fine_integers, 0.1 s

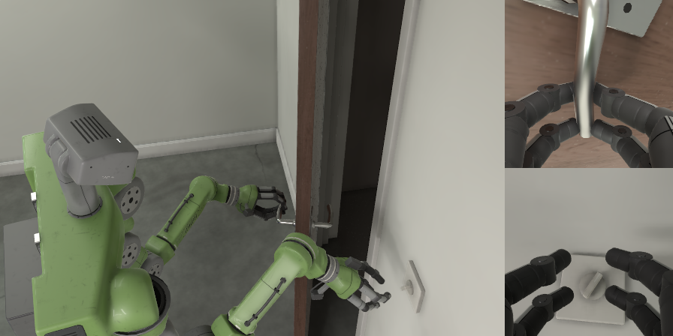R 615 -161 1211, 74 -18 -65, 15 98 -11, 28, tips 18 -22 147, 18 22 147, -18 22 147, -18 -22 147. L 555 348 993, 89 -24 -40, -44 -13 -89, 0, tips 18 4 144, 18 -11 144, -18 -14 146, -18 9 144. Camera 133 -881 2442, 19 69 -70, 95 -30 -4
61476,-16062,121101,1195,22823,-2000,2787,1843,-2187,14658,1842,2200,14663,-1842,2200,14663,-1842,-2200,14663,55537,34817,99316,-15736,16020,-12706,0,1847,374,14435,1842,-1131,14438,-1842,-1425,14612,-1842,901,14448

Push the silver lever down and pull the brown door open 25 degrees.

61465,-16032,121107,1199,22822,-2003,2810,1843,-2212,14665,1842,2225,14629,-1842,2225,14629,-1842,-2226,14628,52716,36804,100256,-14202,16731,-12366,0,1796,-2289,12555,1842,2721,11620,-1842,3501,11013,-1842,-3379,11172
